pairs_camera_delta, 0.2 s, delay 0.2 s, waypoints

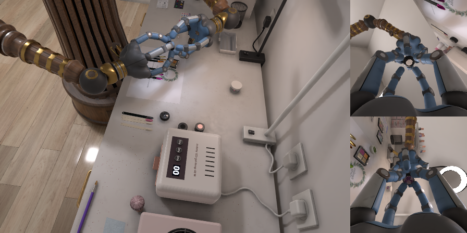R -28 -245 792, 79 -48 37, 47 10 -88, 28, tips 0 -25 179, 25 -4 179, 4 23 178, -23 3 177. L -1 -264 805, -79 48 -37, 4 65 75, 42, tips 0 31 179, 30 0 178, 0 -31 178, -30 0 178. Camera 1442, 7 -54 -84

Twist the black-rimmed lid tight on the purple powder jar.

R: position x=+1 y=+0 z=+0 rotation rx=-0.6 ry=+0.4 rz=-0.3 grip=-16 thumb thumb_x=+1 thumb_y=+12 thumb_z=-6 index index_x=-14 index_y=+1 index_z=-7 middle middle_x=-1 middle_y=-16 middle_z=-9 ring ring_x=+15 ring_y=+0 ring_z=-8 | L: position x=+0 y=-1 z=+1 rotation rx=+1.8 ry=-0.9 rz=+0.7 grip=-9 thumb thumb_x=+0 thumb_y=-5 thumb_z=+0 index index_x=-6 index_y=+0 index_z=+0 middle middle_x=+0 middle_y=+6 middle_z=+0 ring ring_x=+4 ring_y=+0 ring_z=+0
